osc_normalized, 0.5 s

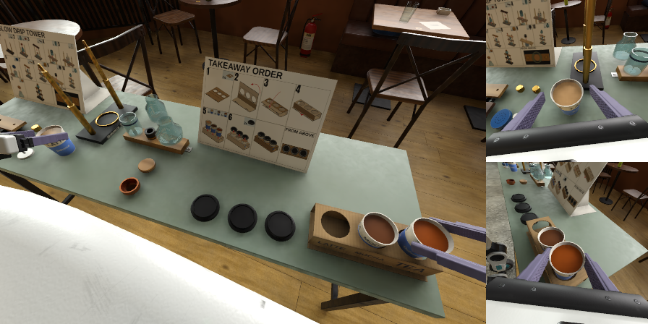R 444 -294 113, 37 69 -63, 88 -47 -1, 79. L 341 834 92, 77 25 -59, 30 -95 0, 110. Base. Head 23 52. Camera 140 29 576, 57 24 -78, 39 -92 0

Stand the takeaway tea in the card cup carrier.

[0.002, -0.001, -0.163, 0.000, 0.000, 0.000, -0.50, 0.080, 0.026, -0.061, 0.001, -0.010, -0.007, -0.10, 0.000, 0.000, 0.000, 0.000, 0.000]
